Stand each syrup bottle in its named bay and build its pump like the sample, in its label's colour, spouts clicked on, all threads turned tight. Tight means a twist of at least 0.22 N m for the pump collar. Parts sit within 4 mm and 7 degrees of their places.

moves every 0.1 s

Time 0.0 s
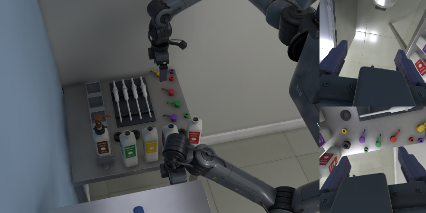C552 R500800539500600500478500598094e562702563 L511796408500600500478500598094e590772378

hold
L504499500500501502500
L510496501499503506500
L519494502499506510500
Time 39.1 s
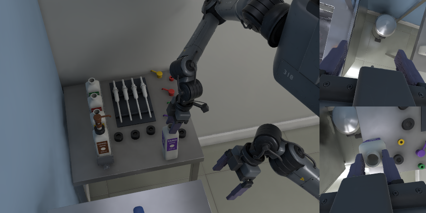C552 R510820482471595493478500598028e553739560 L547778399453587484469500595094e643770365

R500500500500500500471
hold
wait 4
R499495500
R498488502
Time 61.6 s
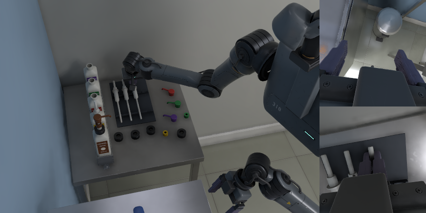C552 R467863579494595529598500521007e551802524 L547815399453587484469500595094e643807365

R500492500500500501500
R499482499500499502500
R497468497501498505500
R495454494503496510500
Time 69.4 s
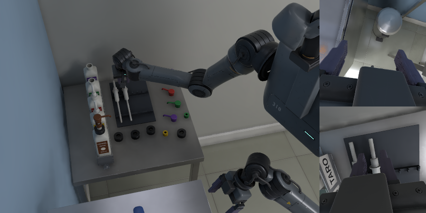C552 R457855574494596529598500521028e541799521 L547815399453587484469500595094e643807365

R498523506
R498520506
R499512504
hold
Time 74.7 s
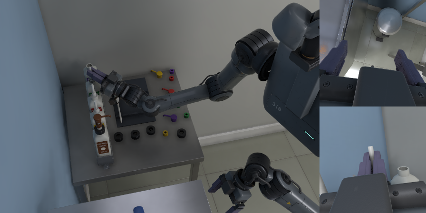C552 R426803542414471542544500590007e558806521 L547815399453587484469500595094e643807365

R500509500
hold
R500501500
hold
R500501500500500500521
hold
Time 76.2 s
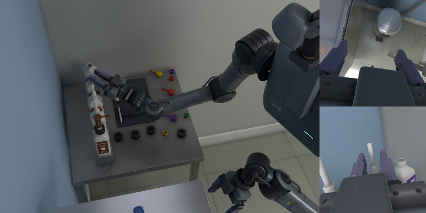C552 R431807540413475544545501589028e562807520 L547815399453587485469500595094e642807365

R533511495487504484500
R534516502480506480500
R530522510475507479500e525503495
R520527519473509480500e509502495
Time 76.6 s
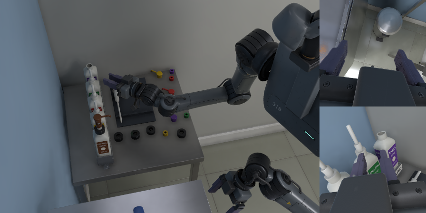C552 R445815542417517553555514582028e577808519 L547815399453587484469500595094e643807365

R511531526474511480500
R505533527475512479500
R503533527475514479500
R502533527475515479500
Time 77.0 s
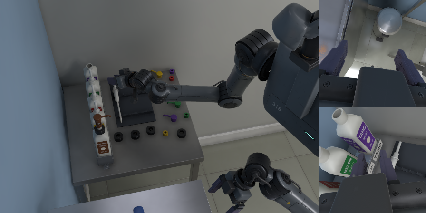C552 R447829554439560552575523562028e569809515 L547815399453587484469500595094e642807365

R501532526476516479500
R501532524478518478500
R500531523480518478500
R499530523482517479500
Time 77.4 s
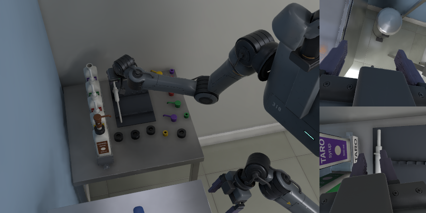C552 R448844565476589538594511533028e546803516 L547815399453587484469500595094e643807365

R498529522485515482500
R497524518491509488500
R498519512497504494500
R500512505
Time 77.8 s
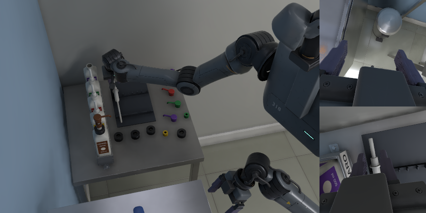C552 R446853572494596529598500520028e529793519 L547815399453587484469500595094e642807365

R500504501
hold
hold
R499510503
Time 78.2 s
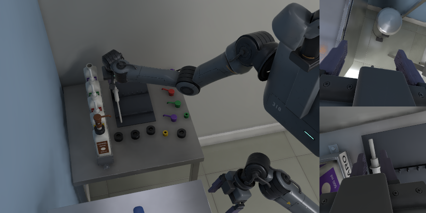C552 R446854572494595529598500520028e529793519 L547815399453587484469500595094e642807365

R499520505
R498523506
R498520505
R499512503
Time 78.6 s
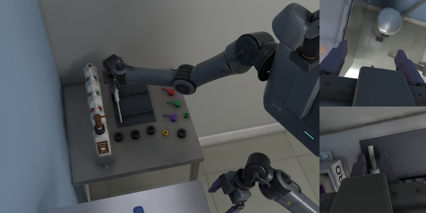C552 R446862574494595529598500520028e525790518 L547815399453587484469500595094e642807365

hold
hold
R500500501500500500472
hold
hold
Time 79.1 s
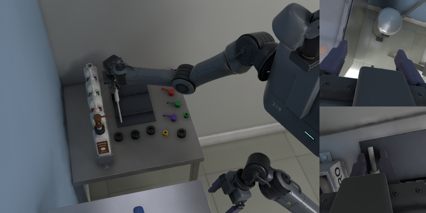C552 R446863575494595529598500520028e525790518 L547815399453587484469500595094e642807365

hold
hold
hold
hold
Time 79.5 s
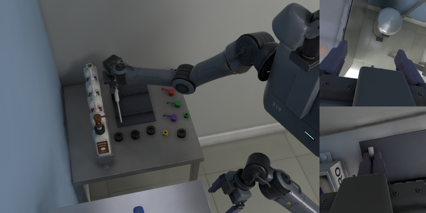C552 R446863575494595529598500520007e525790518 L547815399453587484469500595094e642807365

hold
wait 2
R500492499
R499481500501499502500
R498465501503497507500
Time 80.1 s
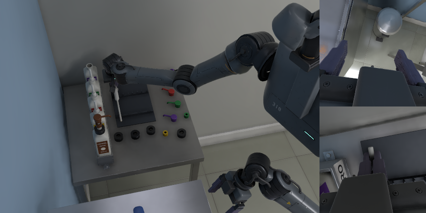C552 R445859575492595530598501521007e527791518 L547815399453587484469500595094e642807365

R498452500507494512500
R498444498512489517500
R497440497515485520500e544526493
R496437496518483521500e542522490
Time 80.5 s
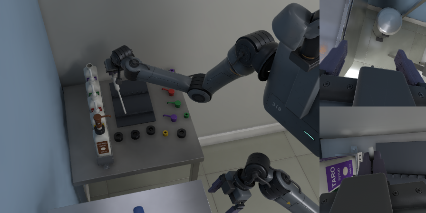C552 R444839574470587540592517534007e543802516 L547815399453587484469500595094e642807365

R495436495520483521500
R494435494521484521500
R494435492522485521500
R495435491523486521500
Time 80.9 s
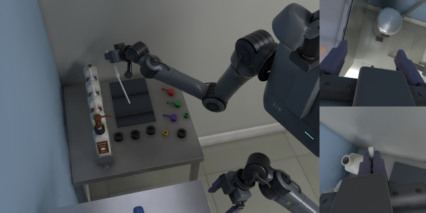C552 R442807571432554551571528565007e557808509 L547815399453587484469500595094e642807365

R494434490524488521500e524505502
R492434490524489521500
R489434489525490521500
R484435488526491521500
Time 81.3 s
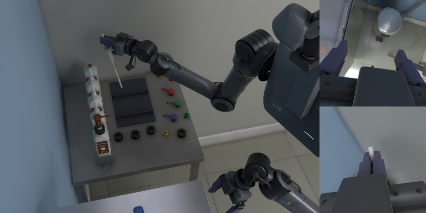C552 R439779567414511550551518584007e564809512 L547815399453587484469500595094e642807365

R478438487525492521500
R469449489521494518500
R463462493516497514500
R469481498509499508500
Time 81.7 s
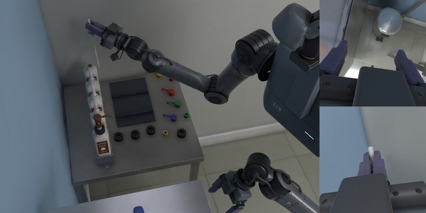C552 R426756563412473540541502591007e555806519 L547815399453587485469500595094e642807365

R480498501
R492504502
R498503501500500500500
hold
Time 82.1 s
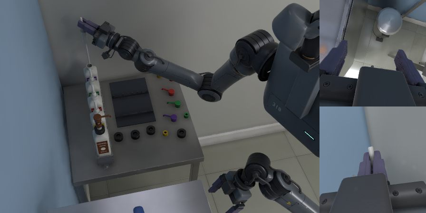C552 R421756563413470539541500591007e551804520 L547815399453587484469500595094e642807365

hold
R500508500
R500519500
R500535500
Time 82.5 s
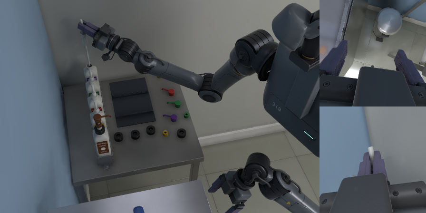C552 R421760563413470539541500591007e552805519 L547815399453587484469500595094e642807365

R500547499
R500553499
R500552500
R500543501
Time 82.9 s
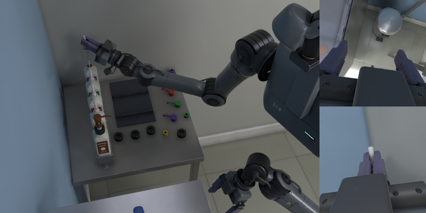C552 R421782563413470539541500591007e555807516 L547815399453587484469500595094e642807365

R500532500
R500526500
R500525500
R500525500
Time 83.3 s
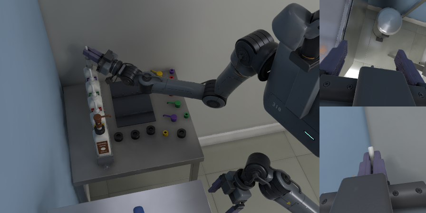C552 R421795563413470539541500591007e555807514 L547815399453587484469500595094e642807365

R500524500
R500520500
R500516500
R500510500
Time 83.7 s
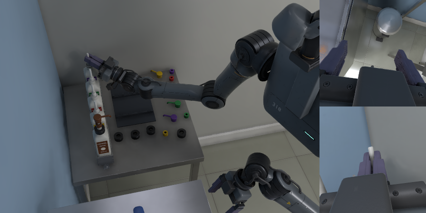C552 R421804563413470539541500591007e553807513 L547815399453587484469500595094e642807365

hold
hold
hold
R500500500500500500521
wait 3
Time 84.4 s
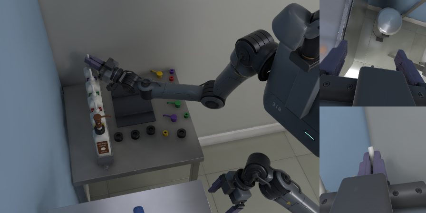C552 R421805563413470539541500591013e553807513 L547815399453587484469500595094e642807365

hold
hold
hold
hold
R508502497
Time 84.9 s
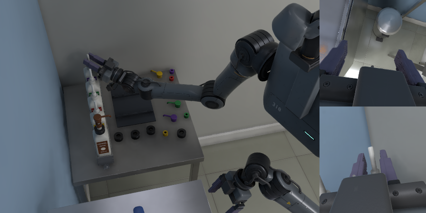C552 R421805563413470539541500591028e553807513 L547815399453587484469500595094e642807365

R518504492500500499500
R531510485500499494500
R539516478500498487500
R539522476499497478500
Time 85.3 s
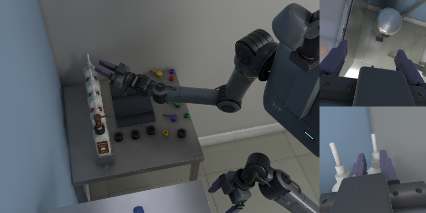C552 R435811555409484537539495592028e569810511 L547815399453587484469500595094e642807365

R535525474498495471512
R530527470497493468500
R526528466497492468523
R520530461497491468500
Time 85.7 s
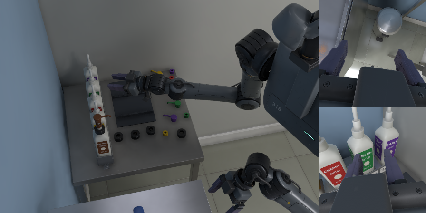C552 R448822541409530527523484596049e587809513 L547815399453587485469500595094e642807365

R514530458497490468511
R511531457496489468500
R510532458495489468500
R510534460495488468500
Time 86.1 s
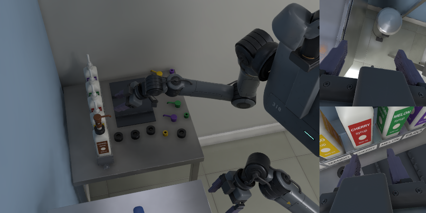C552 R454836523430571511500485599053e583809515 L547815400453587484469500595094e642807365

R509535461495488469500e452508456
R509537461494488471500e449504444
R508535461493489474500
R506527469495493483500
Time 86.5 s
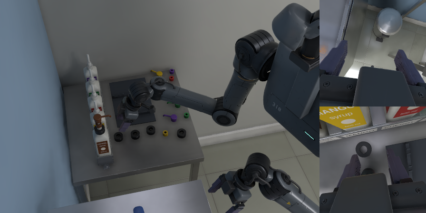C552 R458851506463593494479498598053e564811496 L547815399453587484469500595094e642807365

R503518480498497493500
R502510492499500498500
R501503498
hold
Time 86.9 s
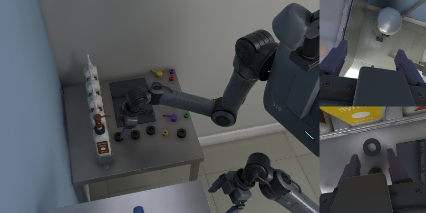C552 R459855503466594493479500598053e562811495 L547815399453587484469500595094e642807365

hold
hold
hold
R496509499
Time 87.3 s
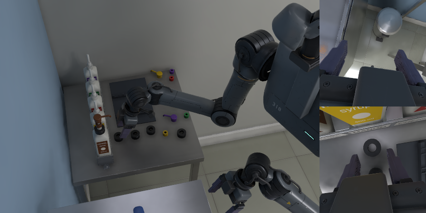C552 R458855503466594493479500598053e562811494 L547815399453587484469500595094e642807365

R492519498
R492522499
R493520499
R496512499500500500500
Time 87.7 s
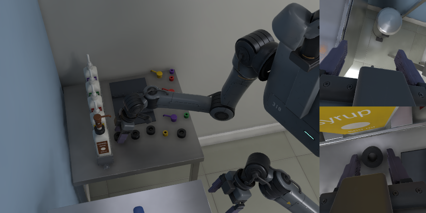C552 R455865502467594493479500598053e561810501 L547815399453587485469500595094e642807365

R499504499
hold
R500500500500500500460
R500500500500500500460
R500500500500500500460
hold
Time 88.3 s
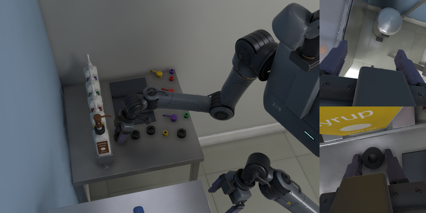C552 R455865502467594493479500598040e561810502 L547815399453587484469500595094e642807365

R501500500500500500460
R500500500500500500490
R500500500500500500490
R500500500500500500490
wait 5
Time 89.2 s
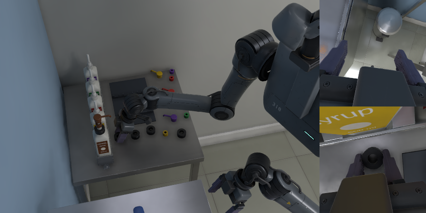C552 R455865502466594493479500598038e561810502 L547815399453587484469500595094e642807365

R500494501
R500485504
R500471511
R500460521500502500500
